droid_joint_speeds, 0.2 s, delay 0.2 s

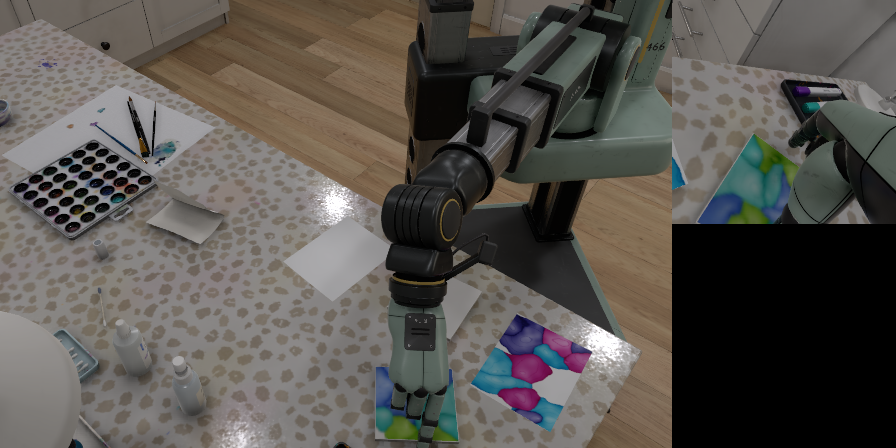R joints 39 95 75 74 19 -63 -38, 588 -350 23, 0 -6 -100, 99 -10 1, 72, tips 15 -12 123, 16 105 124, 6 44 74, -10 40 66. Torso joints 415. Camera 962 -467 711, -70 4 -71, 8 100 -2

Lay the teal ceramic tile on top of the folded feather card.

[0.01, -0.03, -0.005, -0.005, 0.04, 0.06, -0.03, 0.26, 0.000, 0.000, 0.000, 0.000, 0.000, 0.000, 0.000, 0.000, 0.000, 0.000, 0.000, 0.000, 0.000]
